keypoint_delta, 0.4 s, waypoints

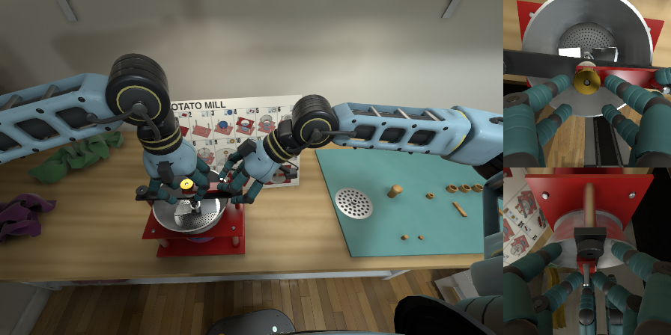R -49 354 257, -67 74 -3, 4 0 -100, 50, tips 19 -33 131, 19 33 131, -19 13 131, -19 -13 131. L -138 343 232, 0 100 0, 99 0 14, 34, tips 19 25 131, 19 -25 131, -19 -25 131, -19 25 131. Base. Camera 1410, 0 76 65, 100 0 0

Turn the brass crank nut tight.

R500499500500502505501502496i500501500m500500500r500500500 L515500513465500545532500450t500501500i500500500m500501499r500500500 B500500500
